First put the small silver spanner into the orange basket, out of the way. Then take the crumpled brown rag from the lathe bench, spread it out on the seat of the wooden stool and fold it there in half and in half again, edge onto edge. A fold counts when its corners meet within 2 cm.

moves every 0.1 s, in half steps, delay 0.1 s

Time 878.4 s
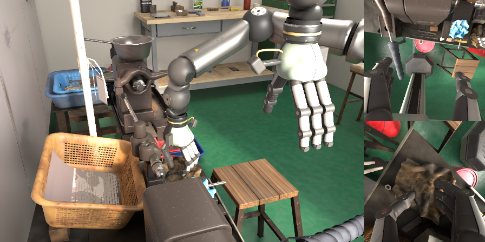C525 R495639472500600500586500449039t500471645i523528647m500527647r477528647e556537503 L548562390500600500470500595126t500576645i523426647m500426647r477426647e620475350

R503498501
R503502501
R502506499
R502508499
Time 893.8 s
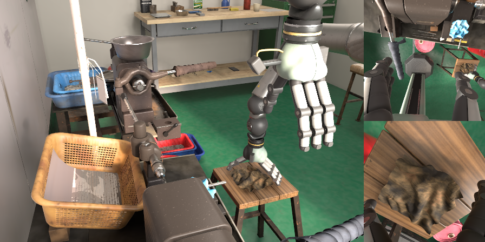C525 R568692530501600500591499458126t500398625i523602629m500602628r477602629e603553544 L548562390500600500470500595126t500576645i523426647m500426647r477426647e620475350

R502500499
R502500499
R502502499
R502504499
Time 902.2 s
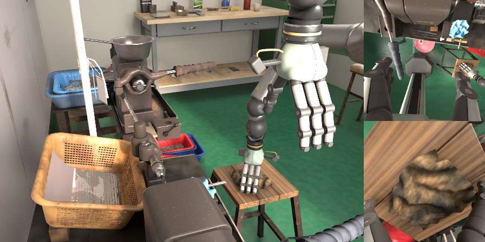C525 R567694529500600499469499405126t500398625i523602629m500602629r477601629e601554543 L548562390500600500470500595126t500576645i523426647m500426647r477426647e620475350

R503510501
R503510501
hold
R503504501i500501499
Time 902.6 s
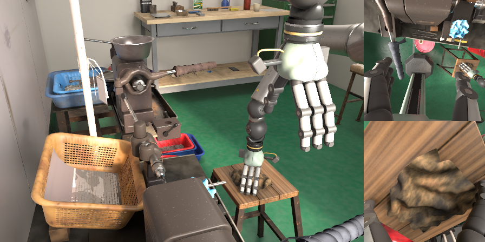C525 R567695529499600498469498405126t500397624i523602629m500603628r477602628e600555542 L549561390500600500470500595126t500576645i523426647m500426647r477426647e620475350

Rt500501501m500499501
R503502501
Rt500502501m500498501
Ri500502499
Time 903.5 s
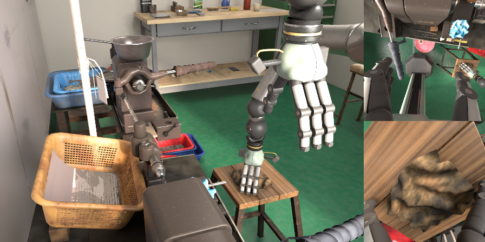C525 R567694529499600498469498405126t500398625i523602629m500600630r477601629e600555543 L548562390500600500470500595126t500576645i523426647m500426647r477426647e620475350

R502454499t500511510i500488507m500489507r500488507
R501440497500502500500t500512510i500489508m500488508r500488508
R502444496500512500500t500512509i500489508m500489508r500489508
R503456493500524500500t500513509i500488508m500489508r500489508
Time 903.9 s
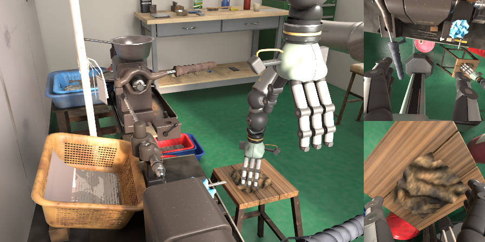C525 R567685529500600499467499406126t500409635i523589638m500588638r477588638e607551545 L548561390500600500470500595126t500576645i523426647m500426647r477426647e620475350

R503470493502530499500t500513508i500488507m500489507r500488507
R502480492502534499500t500513506i500488505m500488505r500488505
R504488491500536500500t500513504i500488503m500487503r500488503
R505490490500536500500i500489501m500488501r500489501
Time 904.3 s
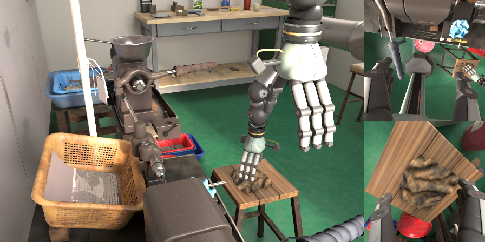C525 R567679528500600500446499416126t500423644i523575646m500574646r477575646e611548547 L548562390500600500470500595126t500576645i523426647m500426647r477426647e620475350

R506492491500536500500t500504501i500494500m500494500r500494500
R505492492500536500500i500495500m500495500r500495500
R504492491500536500500t500502500i500497500r500497500
R504492491500536500500t500503500r500497500
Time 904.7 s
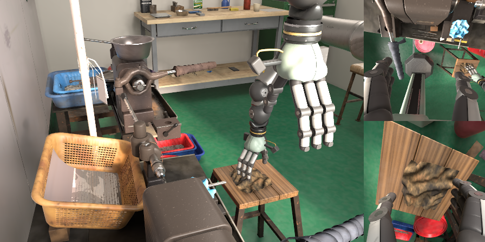C525 R568677526499600500425499434118t500429645i523565646m500564647r477565646e613548547 L548562390500600500470500595126t500576645i523426647m500426647r477426647e620475350

R504492491499536498500t500504500
R505492490499534498500t500504500
R505492490500530500500t500505501i500497501m500497501r500497501e504504500
R505492492500528500500t500514503i500491502m500492502r500492502e504504500
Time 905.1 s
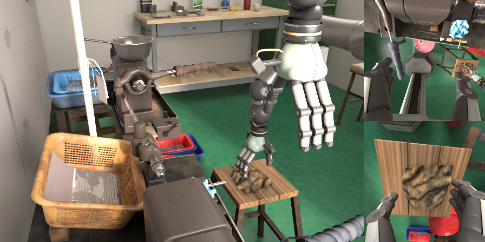C525 R568676524500600499409500459111t500434645i523563646m500563647r477563646e614548547 L548562390500600500470500595126t500576645i523426647m500426647r477426647e620475350

R502494496500520500500t500501499i500499500m500500499r500501500e502502499
R502496496500512500500i500502499m500502499
Rr500504499
hold
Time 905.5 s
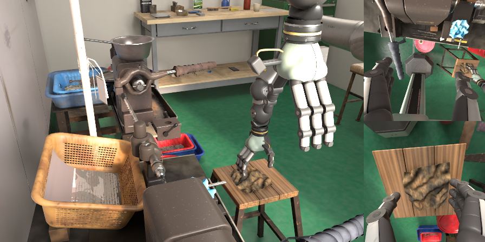C525 R569675523500600499405500469107t500437646i523561647m500561647r477562647e614548547 L548562390500600500470500595126t500576645i523426647m500426647r477426647e620475350

Rt500499500i500501500
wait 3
R501498502501496502500t500499500i500501500m500502500r500502500
R499500503501490502500t500496500i500504500m500505500r500504500
R499502503500482500500r500504500
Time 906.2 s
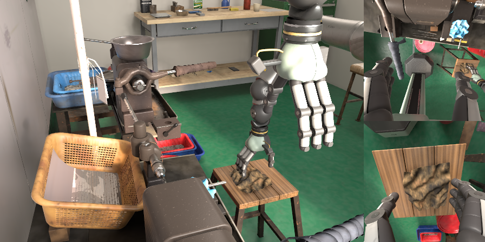C525 R568675523500600500406500466111t500435645i523563646m500563647r477563647e614548547 L548562390500600500470500595126t500576645i523426647m500426647r477426647e620475350

R499506506500474500500
R498508508502468499500
R496508509502464499500
R495506508500462500500
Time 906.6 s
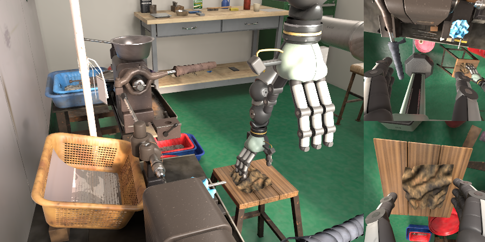C525 R568677525500600500413500451119t500431645i523567646m500567646r477567647e612548547 L548562390500600500470500595126t500576645i523426647m500426647r477426647e620475350

R497506507500464500500
R498506508501464502500
R496508509501464502500
R495508508500464500500
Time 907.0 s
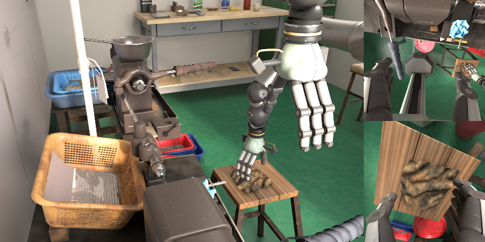C525 R567679527500600500430500428119t500431645i523567646m500568646r477567647e611549546 L548562390500600500470500595126t500576645i523426647m500426647r477426647e620475350

R495508508500464500500
R495508508500464500500
R498508508501466502500
R499510506501468502500
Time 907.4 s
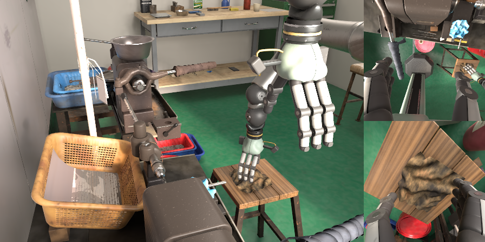C525 R565681529501600500453500412119t500431645i523567646m500568646r477567647e608549546 L548562390500600500470500595126t500576645i523426647m500426647r477426647e620475350

R499516506500474500500
R498526504500484500500
R501532502500492500500
R503526501
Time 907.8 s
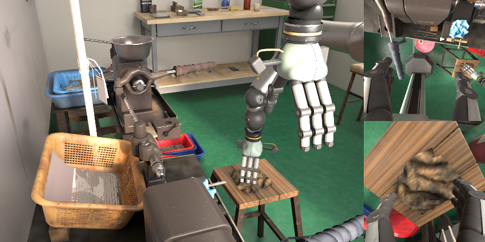C525 R565685530500600500471500404119t500431645i523567646m500568646r477567647e605551545 L548562390500600500470500595126t500576645i523426647m500426647r477426647e620475350

R503516501
R502506499
R502500499
hold
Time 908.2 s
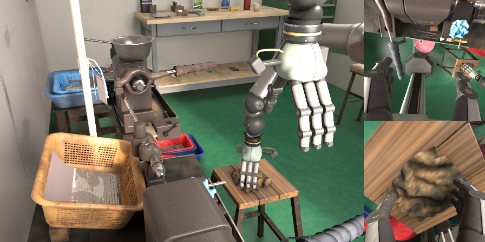C525 R565690530500600500472500404119t500431645i523567646m500568646r477567647e602553544 L549562390500600500470500595126t500576645i523426647m500426647r477426647e620475350

Rt500501500
Rt500499500i500502500m500501500r500502500
R502500499t500495500i500506500m500505500r500506500
Rt500491499i500510499m500508499r500510499
Rt500489496i500513496m500510497r500513496
Rt500486492i500515493m500511495r500515493
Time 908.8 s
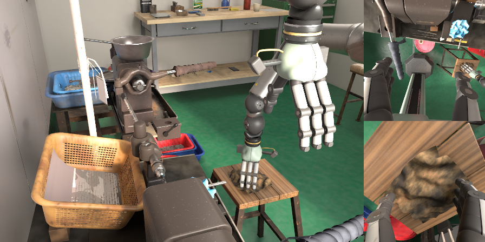C525 R565690530500600500472500404126t500426645i523573646m500573646r477573646e602553544 L548562390500600500470500595126t500576645i523426647m500426647r477426647e620475350

Rt500484490i500513493m500511494r500514492
R502498499i500510493m500511493r500510493
R502500499t500489492i500508493m500512492r500508493
Rt500490492i500509493m500512492r500509493
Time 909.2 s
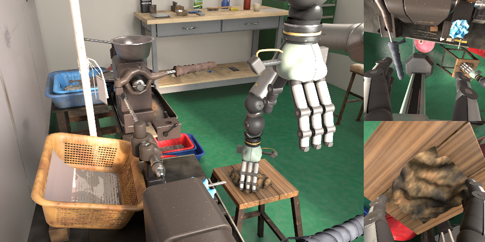C525 R565690530500600500472500404126t500411637i523588639m500585640r477589639e602553544 L548562390500600500470500595126t500576645i523426647m500426647r477426647e620475350

R500500500t500489491i500512492m500513491r500511492
R500502500t500491492i500510493m500511493r500510493
R502502499
Rm500503498r500503498
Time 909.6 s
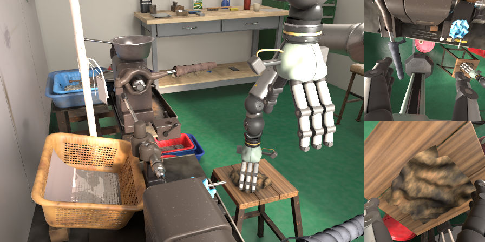C525 R565691530500600500472500404126t500400627i523601630m500601630r477600630e602554543 L548562390500600500470500595126t500576645i523426647m500426647r477426647e620475350

R502500499
R502502499
R502504499
R502504499
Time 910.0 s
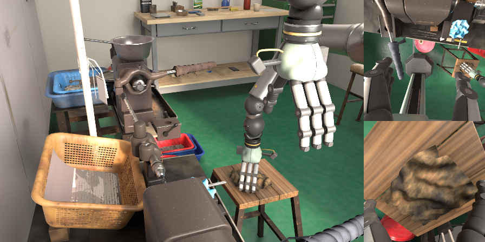C525 R565692530500600500472500404126t500398625i523601630m500602629r477602628e601554543 L548562390500600500470500595126t500576645i523426647m500426647r477426647e620475350

R502506499
R503508501
R503510501
R502510499
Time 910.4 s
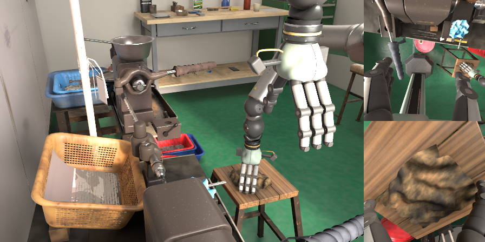C525 R565693530500600500472500404126t500398625i523601630m500602629r477603628e600555543 L548562390500600500470500595126t500576645i523426647m500426647r477426647e620475350

R502510499
R502512499
Ri500502498
Rr500499501
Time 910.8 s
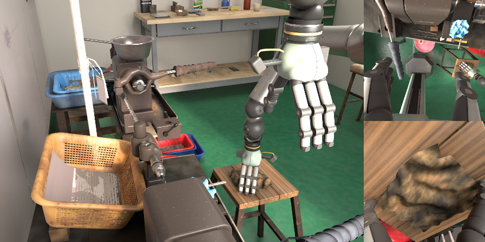C525 R565695530500600499472499404126t500397624i523601630m500604627r477603628e599556542 L549561390500600500470500595126t500576645i523426647m500426647r477426647e620475350

R503504501i500503498m500498502
Rm500497502r500498501
R502504499
Rr500498502
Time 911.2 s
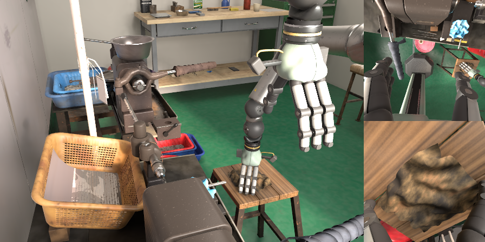C525 R565695530500600499472499404126t500397624i523604627m500604628r477603628e599556542 L548562390500600500470500595126t500576645i523426647m500426647r477426647e620475350

R503504501i500499501m500497502r500499501
hold
R502496499500500500500t500502502i500497502m500497502r500497502
R502486499504500500500t500506505i500493504m500493504r500493504
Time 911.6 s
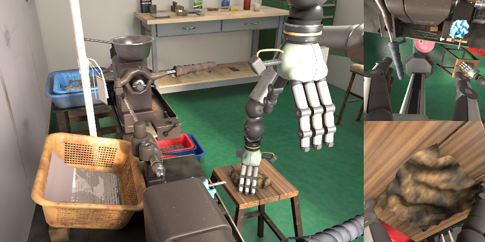C525 R565695530499600498472498404126t500397625i523603628m500601630r477602629e600555542 L548562390500600500470500595126t500576645i523426647m500426647r477426647e620475350

R502474499t500509508i500490506m500491505r500491505
R502452499t500511509i500488507m500490506r500489506
R502438499502504499500t500511509i500488508m500490507r500490507
R502444496500514500500t500511509i500488508m500489508r500489508
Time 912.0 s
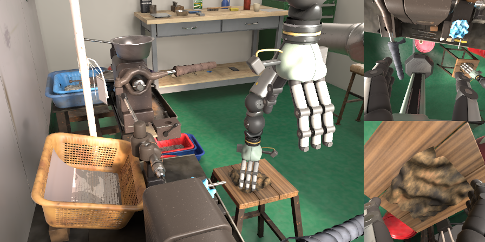C525 R565686530500600501471501404126t500407633i523590636m500590636r477590636e605551545 L548562390500600500470500595126t500576645i523426647m500426647r477426647e620475350

R503456493500524500500t500510508i500489508m500488508r500489508
R505472492500532500500t500511507i500489507m500488507r500488507
R504482491500536500500t500512507i500488506m500488506r500488506
R504488491500536500500t500512506i500488504m500489504r500488504
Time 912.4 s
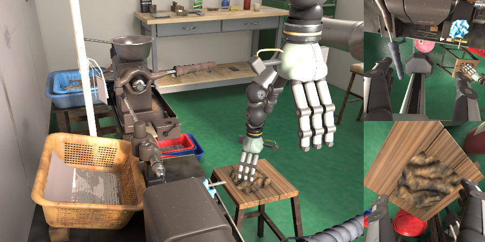C525 R565679529500600501453500412126t500417640i523579644m500578644r477579644e609548546 L548562390500600500470500595126t500576645i523426647m500426647r477426647e620475350

R504492491500536500500t500510504i500488502m500490502r500490502
R505492490500536500500t500509502i500494501
R505492490500536500500i500496500m500496500r500495500
R505492492500538500500t500505500i500496500m500496500r500496500
